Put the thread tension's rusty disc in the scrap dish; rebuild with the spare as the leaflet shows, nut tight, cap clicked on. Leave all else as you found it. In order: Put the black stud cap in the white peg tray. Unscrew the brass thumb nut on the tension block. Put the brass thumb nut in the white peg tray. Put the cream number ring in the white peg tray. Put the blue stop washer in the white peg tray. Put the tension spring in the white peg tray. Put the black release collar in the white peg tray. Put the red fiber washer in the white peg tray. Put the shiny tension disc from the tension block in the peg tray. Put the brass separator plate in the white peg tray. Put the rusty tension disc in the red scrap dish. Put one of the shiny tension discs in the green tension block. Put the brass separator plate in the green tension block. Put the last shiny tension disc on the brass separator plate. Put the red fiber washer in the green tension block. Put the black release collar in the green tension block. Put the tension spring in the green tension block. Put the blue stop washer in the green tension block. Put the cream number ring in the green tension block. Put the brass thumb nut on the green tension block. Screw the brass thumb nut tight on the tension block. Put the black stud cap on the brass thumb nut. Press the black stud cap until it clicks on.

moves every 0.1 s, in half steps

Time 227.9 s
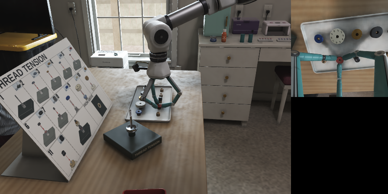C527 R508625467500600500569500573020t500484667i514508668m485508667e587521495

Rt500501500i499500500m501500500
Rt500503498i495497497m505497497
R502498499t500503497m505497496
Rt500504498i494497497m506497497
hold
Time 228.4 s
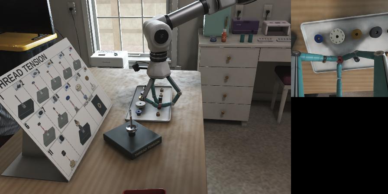C527 R508625467500600500569500573016t500488666i514507667m486507667e587521495

Rt500504498i493497497m507497497
hold
Rt500505497i492496496m508496496
Ri491495495m509496495
hold
Rt500507497i489494495m511495495
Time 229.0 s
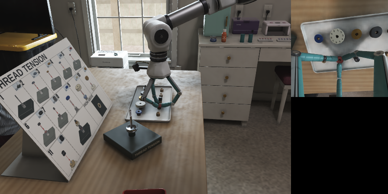C527 R508625467500600500569500573016t500488666i514507667m486507667e587521495

hold
Rt500508496i488494494m512494494
R501496496
R501492496t500508495i487493493
R501484496e501488504
R501474498
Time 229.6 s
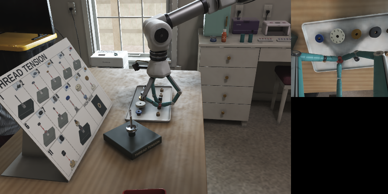C527 R508624467500600500569500573015t500488666i513507668m486507667e587520495

R501460496
R500442494
R495422480500502500500
R485404461
R472406435500504500500
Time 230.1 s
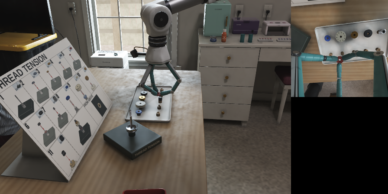C527 R507609463499600500569500572015t500488666i513507668m486507667e587515497

R459424411501504498500
R453444393501504498500
R447456385501504498500
R448462381500504500500
R449464379500504500500
